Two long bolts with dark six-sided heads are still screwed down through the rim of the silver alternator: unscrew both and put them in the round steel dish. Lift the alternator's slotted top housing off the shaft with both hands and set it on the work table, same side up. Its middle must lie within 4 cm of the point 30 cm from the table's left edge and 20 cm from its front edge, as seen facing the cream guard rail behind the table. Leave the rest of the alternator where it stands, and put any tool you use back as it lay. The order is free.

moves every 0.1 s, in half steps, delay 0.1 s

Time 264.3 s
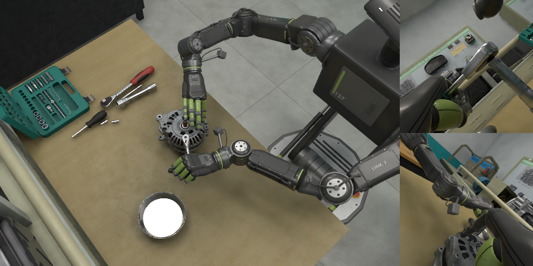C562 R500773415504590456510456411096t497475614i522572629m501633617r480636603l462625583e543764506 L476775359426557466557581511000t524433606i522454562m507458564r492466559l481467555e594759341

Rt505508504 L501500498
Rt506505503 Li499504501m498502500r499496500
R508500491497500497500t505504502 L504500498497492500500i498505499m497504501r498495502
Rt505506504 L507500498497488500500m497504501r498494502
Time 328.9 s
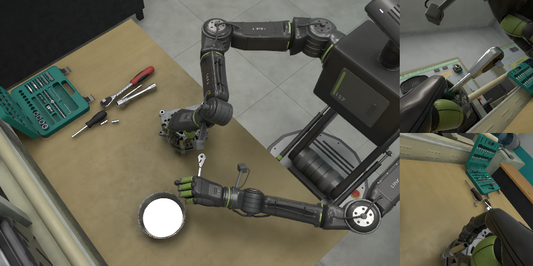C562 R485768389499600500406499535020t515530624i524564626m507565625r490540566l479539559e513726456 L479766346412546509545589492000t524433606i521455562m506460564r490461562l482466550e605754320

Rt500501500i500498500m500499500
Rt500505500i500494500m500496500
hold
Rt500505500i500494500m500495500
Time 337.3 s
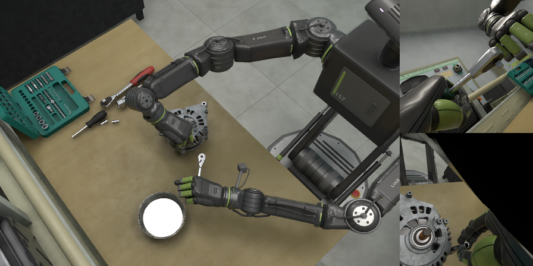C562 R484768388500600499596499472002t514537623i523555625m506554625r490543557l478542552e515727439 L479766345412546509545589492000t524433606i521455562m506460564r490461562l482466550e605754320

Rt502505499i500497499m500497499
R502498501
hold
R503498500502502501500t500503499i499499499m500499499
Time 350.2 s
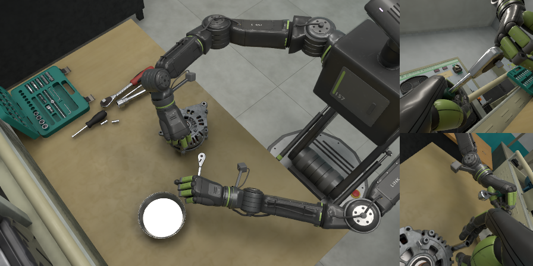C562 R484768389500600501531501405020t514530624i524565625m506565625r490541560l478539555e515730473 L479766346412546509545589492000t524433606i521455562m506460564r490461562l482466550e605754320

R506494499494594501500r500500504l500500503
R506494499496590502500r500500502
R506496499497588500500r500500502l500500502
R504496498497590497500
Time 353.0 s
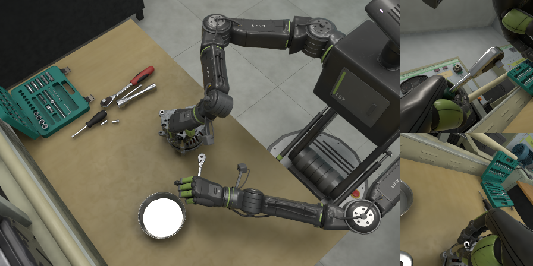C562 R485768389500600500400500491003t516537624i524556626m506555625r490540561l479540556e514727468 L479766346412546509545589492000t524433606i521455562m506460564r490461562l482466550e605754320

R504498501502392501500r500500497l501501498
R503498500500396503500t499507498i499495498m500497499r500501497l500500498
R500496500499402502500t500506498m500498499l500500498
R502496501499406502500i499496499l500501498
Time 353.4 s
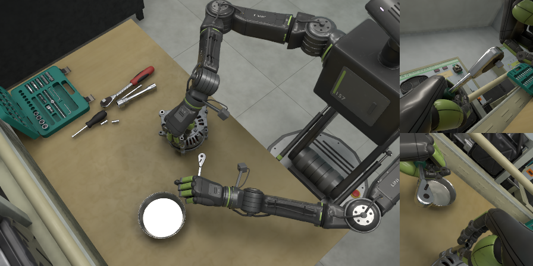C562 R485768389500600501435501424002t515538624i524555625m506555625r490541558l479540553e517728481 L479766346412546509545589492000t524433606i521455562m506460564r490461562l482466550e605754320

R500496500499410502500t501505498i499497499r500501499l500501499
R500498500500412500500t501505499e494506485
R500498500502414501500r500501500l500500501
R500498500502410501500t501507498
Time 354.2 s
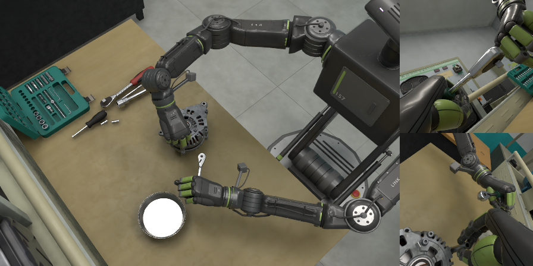C562 R484768389500600499565500424003t515537624i524555625m506555625r490542558l478541553e513731460 L479766346412546509545589492000t524433606i521455562m506460564r490461562l482466550e605754320

R503500500503390503500t500502499i499498499r500500502
R503500500504414501500m501500500r500499502l500499502
R504498501504458501500t500501500i499499500r500499503l500499502
Rt501505499i500498500m500498500
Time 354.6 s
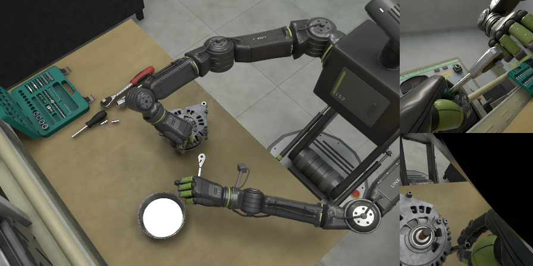C562 R484768388501600499596499472004t514536624i523555625m507556625r490541560l479540555e515727438 L479766345412546509545589492000t524433606i521455562m506460564r490461562l482466550e605754320

Rt502507498i500497499m500497498r499500500
Rt502505498i500498499r499501498l500501499
Rt502503499m500498499r500501499
Rt501502500i499499500m500499500
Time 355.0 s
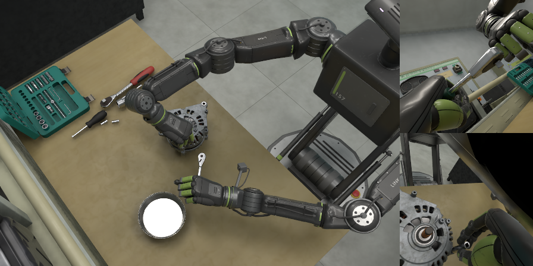C562 R484768389500600500596500473003t515537624i524555625m507556625r490542560l478540554e515727438 L479766346412546509545589492000t524433606i521455562m506460564r490461562l482466550e605754320

R504496501500504500500t499501500i500499500m500500501r500499501l500499501
R504496501500520500500t499499500i500501500m500502500
R503498500499558502500t499497500i500503500m500504500e489514576
R503498503497592500500t499494500i500508500m500507500r500500501
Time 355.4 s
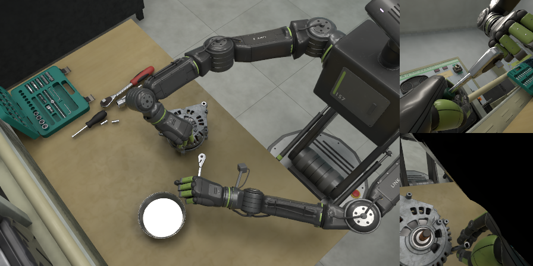C562 R484768388499600500589501454007t515535624i524557625m507558625r490541561l478539555e513728446 L479766345412546509545589492000t524433606i521455562m506460564r490461562l482466550e605754320

R503496505496606499500t500493500i500509500m500508500r500500502l501500502e497518630
R504494501496606499500t500496500i500506500m500505500
R507494498496606499500i500502500m500502500r500500502
R507494498496604499500r500500502l500500502
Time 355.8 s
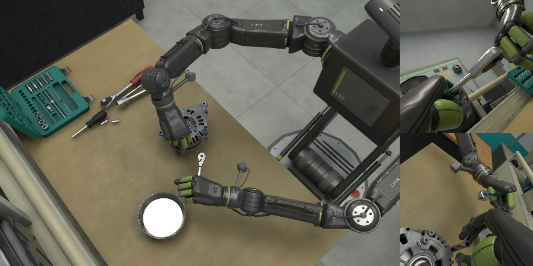C562 R484768389499600501531501405020t514529624i524565625m507565625r490541563l479539557e515731471 L479766346412546509545589492000t524433606i521455562m506460564r490461562l482466550e605754320

R506496499496596499500r500500502e517484568
R506496499496590499500r500500502l500500502
R506494499497590500500
R506496499498590499500
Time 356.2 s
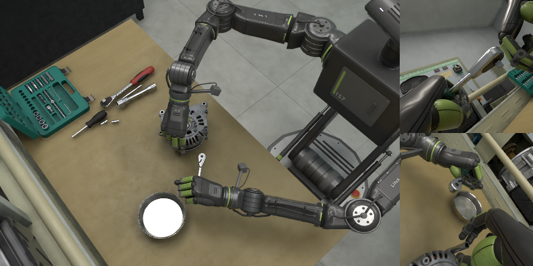C562 R485768389500600501463500407020t515529624i524564625m507565625r490541565l478539559e518728482 L479766346412546509545589492000t524433606i521455562m506460564r490461562l482466550e605754320

R504498498497590497500
R504498498497596497500
R504498498498602499500
R503496497500606500500
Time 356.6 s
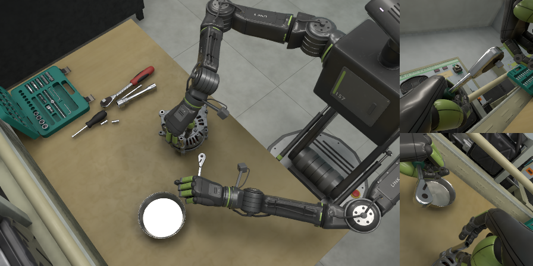C562 R485768389500600500411500454020t515529624i524564625m507565625r490541566l478539560e516727477 L479766346412546509545589492000t524433606i521455562m506460564r490461562l482466550e605754320

R501498498500608500500
R501498498500608497500
R503498500500594497500
R504498501501556498500
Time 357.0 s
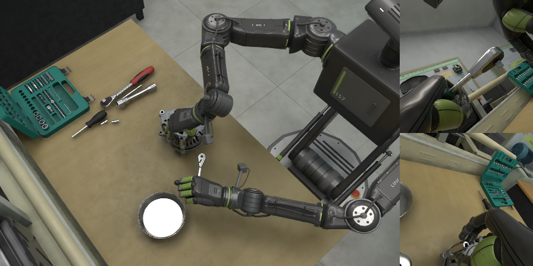C562 R485768389500600499404500528020t515529624i524564625m507565625r490541566l478539560e513727459 L479766345412546509545589492000t524433606i521455562m506460564r490461562l482466550e605754320

hold
hold
hold
Rt500505500i500495500m500495500
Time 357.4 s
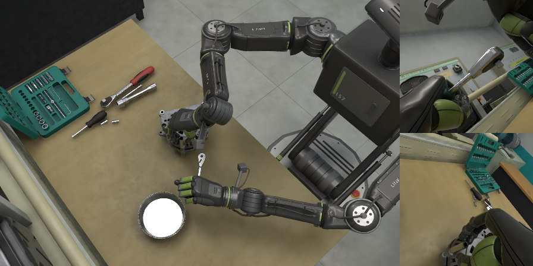C562 R485768389500600500407500535020t515529624i524564625m507565625r490541566l478539560e513727456 L479766346412546509545589492000t524433606i521455562m506460564r490461562l482466550e605754320

hold
Rt500505500i500494500m500495500
hold
Rt501505499i499497499m500498499l501500499
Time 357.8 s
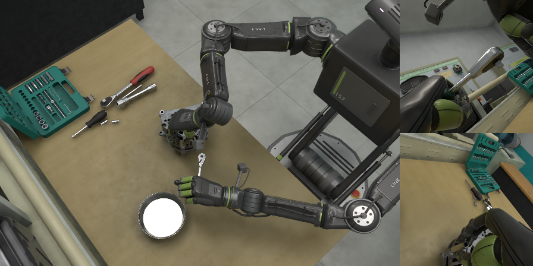C562 R485768389500600500406500535009t515535624i524558626m507559625r490541566l478539560e513727456 L479766346412546509545589492000t524433606i521455562m506460564r490461562l482466550e605754320

Rt500501500i499499500m500499500l501500500
Rt501504498i499497499m500498499
Rt501506498i499496499m500497499r500500497l500500497
R503498500502488501500t501504499i500497499m500498499l500500497
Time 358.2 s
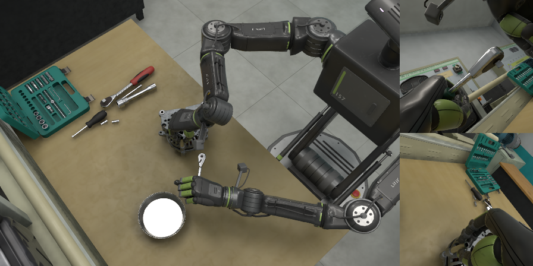C562 R485768389500600500406500535005t515537623i523557625m507557624r490541565l479539559e513727456 L479766346412546509545589492000t524433606i521455562m506460564r490461562l482466550e605754320

R503498500502448501500r500500497e502496548
R503496500502410501500t500504499i500497499r500500497l500500498
R503496503500394503500t500505499m499498500l501501498
R503496503500392503500t499507498i499496499r500500497l501501498
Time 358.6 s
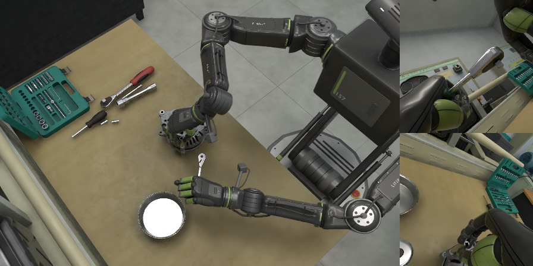C562 R485768389500600501402500481004t516538624i524557625m506556624r490540561l479540555e514727470 L479766346412546509545589492000t524433606i521455562m506460564r490461562l482466550e605754320

R503494500500394500500i499495498m500498499r500501497l501501498e517502574
R503496500500398500500t500508497m500497498l500500498
R500496500499404502500r500501497l500500498
R500498500499408502500t501509497i499495498m500496498l500501498
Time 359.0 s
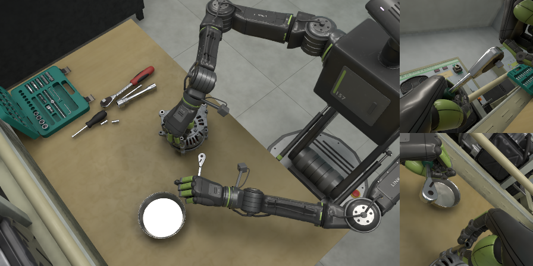C562 R485768389501600501442501419002t515539623i524555625m506557624r490541558l479540553e518728482 L479766346412546509545589492000t524433606i521455562m506460564r490461562l482466550e605754320

R500496500499410502500i499495499
R500496500500410503500r499501499l500501499
R500496500500410503500
R500498500502404501500
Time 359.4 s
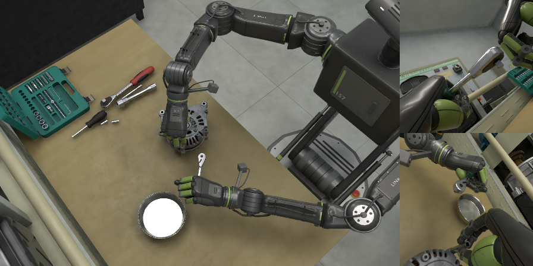C562 R485768389500600500505500400002t515539623i524555625m506557624r490542556l478542551e516731477 L479766346412546509545589492000t524433606i521455562m506460564r490461562l482466550e605754320

R500500500502398501500
R501500498502394501500e482492392
R503498500503392503500
R503498500503390503500
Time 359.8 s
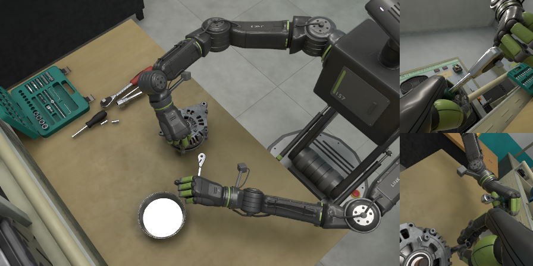C562 R484768389500600499573500432002t515539623i524555625m506557624r490542556l478542551e513730457 L479766346412546509546589492000t524433606i521455562m506460564r490461562l482466550e605754320

R503498500504400501500
R504498501504438501500
hold
hold
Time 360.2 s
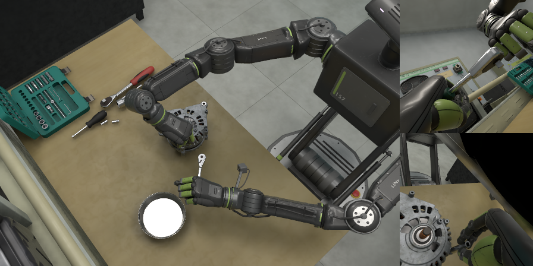C562 R484768388501600499596499473002t514539623i524555625m506557624r490542556l478542551e515727439 L479766345412546509545589492000t524433606i521455562m506460564r490461562l482466550e605754320

Rt502506498m500496499r500501499
Rt502504499i499497499r500501500
hold
Rm500497499
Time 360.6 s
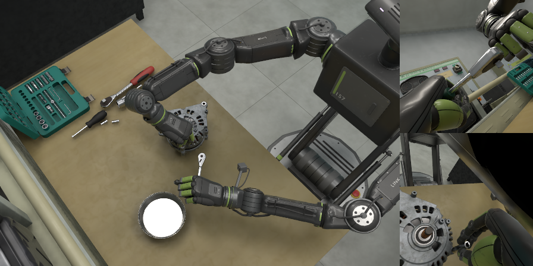C562 R484768389500600500596500473003t515538624i524555625m506556624r490543556l478542551e515727438 L479766346412546509545589492000t524433606i521455562m506460564r490461562l482466550e605754320

Rt501504499i499498499m500499499
R504498501499504502500t500501500i500499500m499500500
R503496500499524502500t500499500i500502500m500502500
R503498500500562500500t500497500i500504500m500504500e489514576
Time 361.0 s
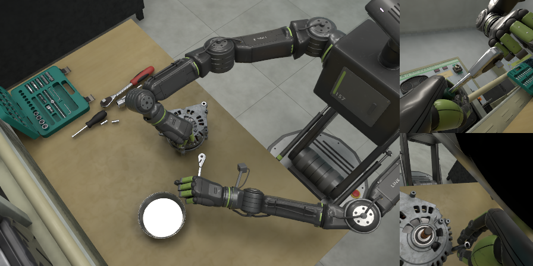C562 R484768388499600500594500466004t514537624i524556625m506557624r490543556l478542551e514728442 L479766345412546509545589492000t524433606i521455562m506460564r490461562l482466550e605754320

R503498503498594499500t500493500i500509500m501507500r500499501l500499501
R505496504496606499500t500493500i500509500m500507501r500499502
R504494501496608499500i500505500m500504501r500497504l501498505e509510618
R506494499496606499500r500498506l501499504
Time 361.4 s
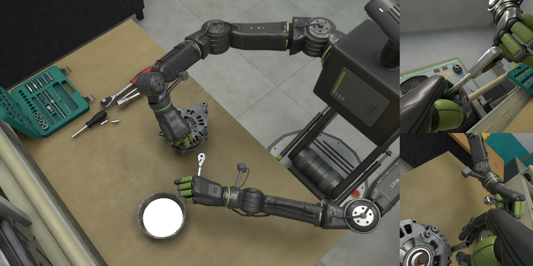C562 R484768389499600501547501412020t514530624i524565625m506564625r490541558l478540553e514731467 L479766346412546509545589492000t524433606i521455562m506460564r490461562l482466550e605755320

R507494498496602499500r500500504
R507496498496596499500r500500503l500500502
R506496499497590500500r500500502
R506496499497588500500r500500502l500500502e507482526
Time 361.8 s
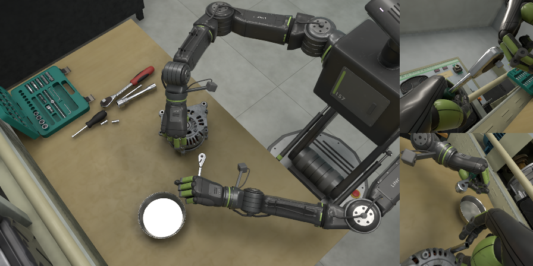C562 R485768389500600501477501403020t514529624i524565625m506564625r490540563l478540557e517729481 L479766346412546509545589492000t524433606i521455562m506460564r490461562l482466550e605754320

R506496499496588499500r500500502
R504496498497592497500r500500502l500500502e496504486 Le499498502
R504498498498598499500
R503498497498602499500
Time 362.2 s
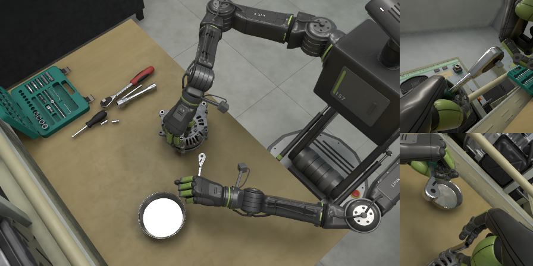C562 R485768389500600500420500439020t514529624i524565625m506564625r490540566l478540559e517729479 L479766346412546509545589492000t524433606i521455562m506460564r490461562l482466550e605754320

R503496497498606499500e480494427
R503498500500608497500e482488411
R503498500500608497500
R503498500501592498500e494486412
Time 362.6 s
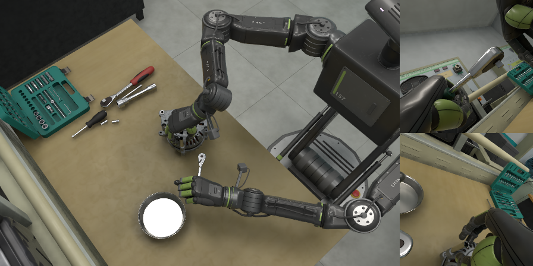C562 R485768389500600499401500514020t514529624i524565625m506564625r490540566l478540559e513727462 L479766346412546509545589492000t524433606i521455562m506460564r490461562l482466550e605754320

R503498500503552500500
hold
hold
hold
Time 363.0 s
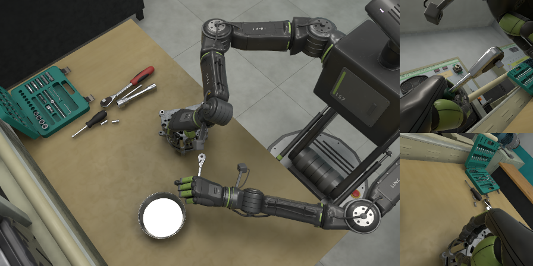C562 R485768389500600500407500536020t514529624i524565625m506564625r490540566l478540559e513726456 L479766346412546509545589492000t524433606i521455562m506460564r490461562l482466550e605755320

Rt501504500i500496500m500495500
hold
Rt500504500i500495500m500495500
Rt500504500i500495500m500496500
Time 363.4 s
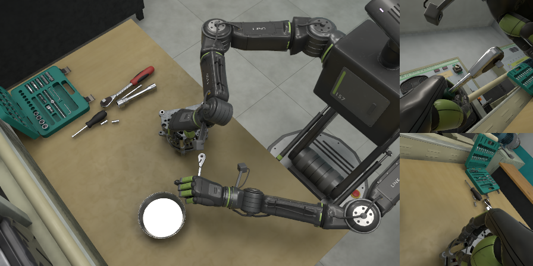C562 R485768389500600500407500536012t515533624i524561625m506560625r490540566l478540559e513726456 L479766346412546509545589492000t524433606i521455562m506460564r490461562l482466550e605755320

Ri500496500m500497500
Rt500504500
Rt500503499m500498499
Rt501507498i499496499m500496498r500500498l501500498
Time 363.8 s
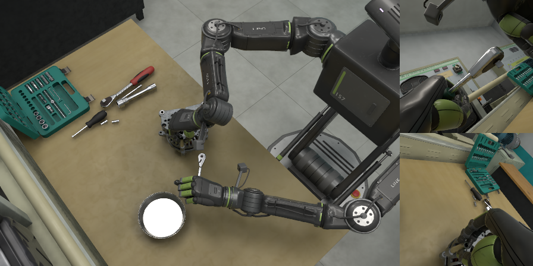C562 R485768389500600500406500535006t515536624i524557625m506557625r490540566l478540559e513726456 L479766346412546509545589492000t524433606i521455562m506460564r490461562l482466550e605755320

R503498500500484500500t501504499i499497499m500497499r500500497
R503498500500442500500t500505499i499496499m500497499l501500497
R503496503500408503500t500505498r500500497e507500586
R503496503500394503500t500507497i499496498r500500497l501500498
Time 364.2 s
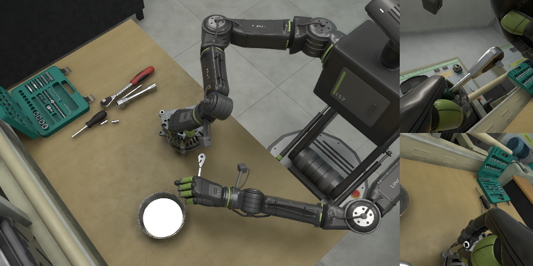C562 R485768389500600500400500499003t516537624i524557626m506555624r490540563l479540556e514726466 L479766345412546509545589492000t524433606i521455562m506460564r490461562l482466550e605754320

R504496501502392501500t500508497i499495498m500498499l500500498
R503496500502394501500i499494498m500497499r500500497l500500498
R503496500500400503500l500500498
R500494500499406502500r500501497l500501498
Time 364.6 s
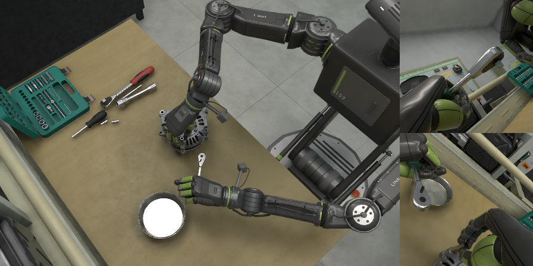C562 R485768389500600501429501429003t515538623i524556625m507555625r490540559l479540554e517727480 L479766346412546509545589492000t524433606i521455562m506460564r490461562l482466550e605754320

R500496500499412502500i499496498m499496498l500501498
R500496500499414502500
R500498500500414500500r500501498l500501499e492506478
R500498500502412501500
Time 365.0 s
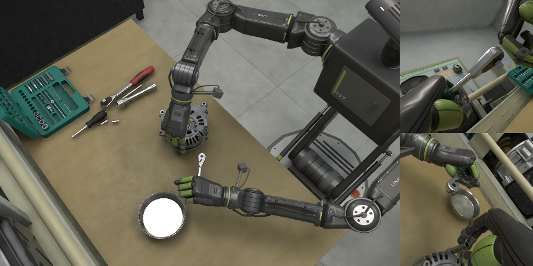C562 R485768389500600501486501401002t515538623i524556625m506554624r490541557l478541552e517729480 L479766346412546509545589492000t524433606i521455562m506460564r490461562l482466550e605754320

R500496500502404501500
R500498500502398501500m500497499r499502499
R501498498502394501500
R503500500502392501500
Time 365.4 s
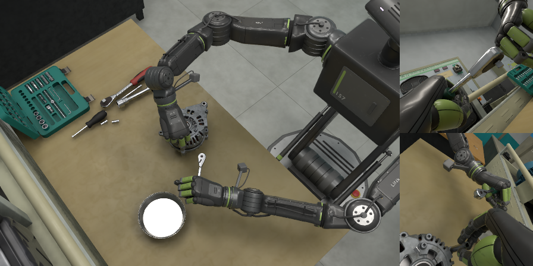C562 R484768389500600500557500418002t515538623i524556625m506554624r490543556l478542551e513731463 L479766346412546509545589492000t524433606i521455562m506460564r490461562l482466550e605754320

R503498500503392503500
R503498500503398503500
R504498501504434501500
hold
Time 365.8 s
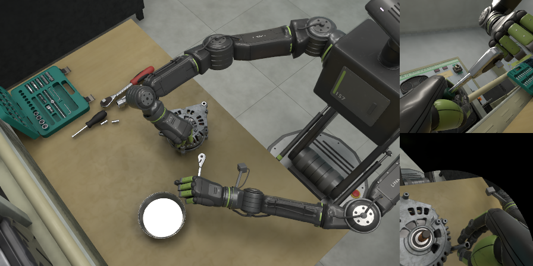C562 R484768388501600499596499471002t515538623i524556625m506555625r490543556l478542551e515727439 L479766345412546509545589492000t524433606i521455562m506460564r490461562l482466550e605754320

R502498504503496503500
R503498503
hold
hold
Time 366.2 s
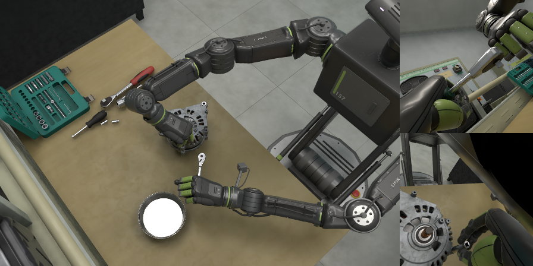C562 R484768389500600500596500473002t515538623i524556624m506554624r490543556l478542551e515727438 L479766346412546509545589492000t524433606i521455562m506460564r490461562l482466550e605754320

hold
R504496501500504500500t500506498i499497499m500498499
R504496501500514500500t500502500i500499500m500499500e496496517 Le497498500
R503498500499550502500t500499500i500501500m500501500
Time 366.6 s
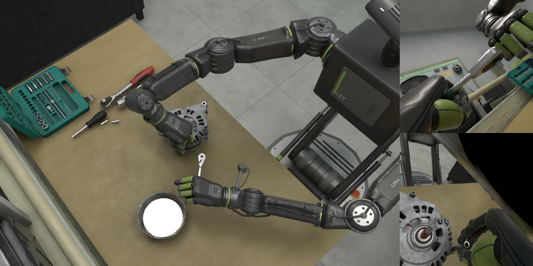C562 R484768388500600500595500469003t514537623i524556625m506555625r490543556l478542551e514727440 L479766346412546509545589492000t524433606i521455562m506460564r490461562l482466550e605754320

R502496501497588500500t500497500i500503500m500503500
R503496503496606499500t500495500i500505500m500505500
R505496504496608499500t501493500i500507500m500509500r500498504l500499502e505508623
R506494499496606499500t501495500m500507500r500499503l501498506
